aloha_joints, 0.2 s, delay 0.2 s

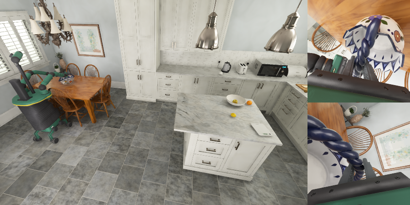R joints 2 60 3 64 130 27 -44, 865 -103 92, 90 36 -25, 28 -3 96, 28. L joints 10 59 27 66 55 36 -80, 742 -40 64, 44 -76 -47, 71 62 -33, 26. Torso joints 601. Base. Camera -1830 -2405 1355, 81 11 -57, 13 -99 -1
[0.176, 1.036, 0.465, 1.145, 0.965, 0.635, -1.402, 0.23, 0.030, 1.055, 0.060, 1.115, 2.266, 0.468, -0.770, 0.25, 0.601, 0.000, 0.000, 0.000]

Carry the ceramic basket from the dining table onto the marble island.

[0.283, 0.689, 0.523, 1.479, 1.078, 0.534, -1.369, 0.00, 0.057, 0.834, 0.123, 1.233, 1.962, 0.472, -0.540, 0.00, 0.601, 0.000, 0.000, 0.000]
